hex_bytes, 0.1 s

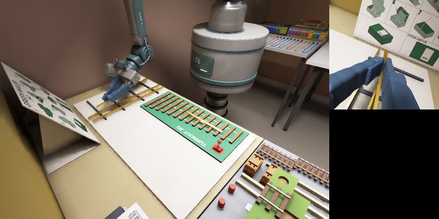R -236 384 585, -54 49 -68, -79 -1 62, 3. Base. Camera 1126, -1 60 80, 100 2 0

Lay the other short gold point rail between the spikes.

7D67327B98CB814799FFF800800800
